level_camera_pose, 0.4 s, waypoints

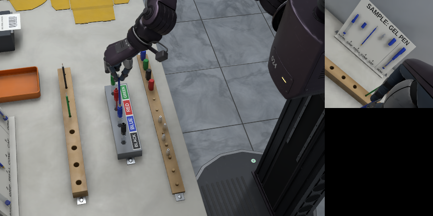R -59 902 774, -2 100 -2, -98 -3 -22, 0, tips 12 30 105, 14 44 106, 5 37 59, -9 34 52, -18 34 47. Base. Camera 1146, 5 80 60, 100 -6 0
R485726444498600498402497478000t500500500i500500500m500500500r500500500l500500500 B500500500

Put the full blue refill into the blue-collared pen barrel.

R486739443t501506499i500498499
